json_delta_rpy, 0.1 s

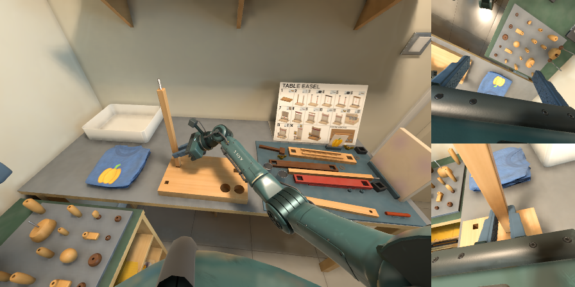R 600 59 115, 24 83 -50, 96 -27 0, 19. L 290 300 409, 0 0 -100, 0 100 0, 110. Base. Camera 112 -14 575, 74 -13 -66, -17 -99 0

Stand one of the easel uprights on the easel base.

{"right": {"position": {"x": 0.2, "y": 0.3, "z": -2.6}, "rotation": {"roll": 0.3, "pitch": 0.2, "yaw": 0.0}, "grip": 0.00}}
